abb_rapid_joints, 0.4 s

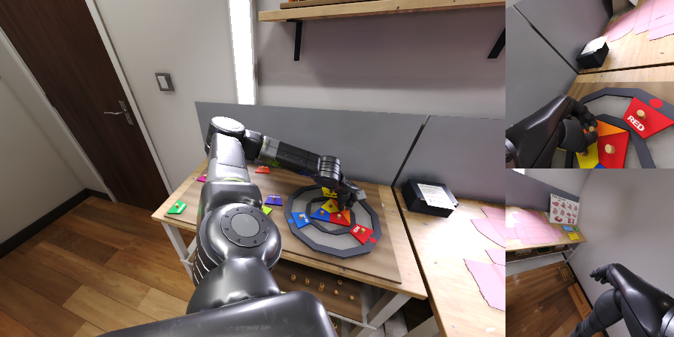R joints 20 128 27 92 125 -90 17, 313 -386 552, 0 0 -100, 100 0 0, 96, tips 15 -12 123, 21 106 124, 4 106 125, -13 107 122, -28 104 102. L joints 74 92 -92 110 51 -42 56, 417 490 52, 3 -2 -100, -95 -30 -2, 5, tips 15 -37 125, 24 -56 126, 6 -56 126, -10 -41 64, -21 -39 58. Torso joints 276. Base. Head 79 36. Camera 33 87 582, 12 80 -59, 98 -19 -5
T_ROB_R: MoveAbsJ [19.8,128.0,26.6,91.6,125.3,-90.1,17.3], vmax, fine, tool0;
T_ROB_R: g_MoveTo 96.0;
T_ROB_R: Set_thumb [14.9,-12.0,123.1];
T_ROB_R: Set_index [21.1,105.6,124.2];
T_ROB_R: Set_middle [3.9,106.3,125.3];
T_ROB_R: Set_ring [-12.6,106.7,121.6];
T_ROB_R: Set_little [-28.2,104.4,102.2];
T_ROB_L: MoveAbsJ [74.1,91.7,-92.2,109.9,50.9,-41.9,56.1], vmax, fine, tool0;
T_ROB_L: g_MoveTo 4.6;
T_ROB_L: Set_thumb [15.1,-36.7,124.6];
T_ROB_L: Set_index [23.6,-56.1,125.7];
T_ROB_L: Set_middle [6.3,-56.4,125.5];
T_ROB_L: Set_ring [-9.9,-40.8,63.6];
T_ROB_L: Set_little [-20.9,-39.2,57.5];
Set_torso [276.1];
Set_base [0.0,0.0,0.0];
Set_head [79.1,35.6];

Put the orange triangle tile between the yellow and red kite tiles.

T_ROB_L: MoveAbsJ [73.9,91.3,-92.4,109.5,50.5,-41.5,56.4], vmax, fine, tool0;
T_ROB_L: g_MoveTo 0.0;
T_ROB_L: Set_thumb [15.3,-41.3,123.4];
T_ROB_L: Set_index [23.1,-54.4,125.1];
T_ROB_L: Set_middle [6.2,-54.3,124.5];
T_ROB_L: Set_ring [-10.0,-41.1,63.5];
T_ROB_L: Set_little [-20.5,-39.2,57.4];
Set_base [0.0,-0.1,0.0];
